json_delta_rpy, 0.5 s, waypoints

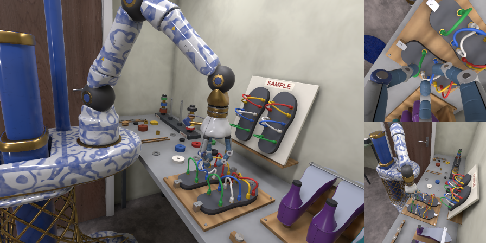R 339 -336 157, 5 0 -100, 98 19 5, 25, tips 0 -21 147, 18 10 147, -18 10 147. Base. Camera -50 -770 451, 50 82 -29, 86 -50 9

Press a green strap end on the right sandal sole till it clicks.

{"arm": {"position": {"x": 0.4, "y": -0.5, "z": -85.8}, "rotation": {"roll": 0.1, "pitch": -0.3, "yaw": -5.7}, "thumb": {"thumb_x": 0.0, "thumb_y": -0.1, "thumb_z": 0.0}, "index": {"index_x": 0.3, "index_y": 0.3, "index_z": 0.1}, "middle": {"middle_x": -0.1, "middle_y": -0.2, "middle_z": 0.3}}}
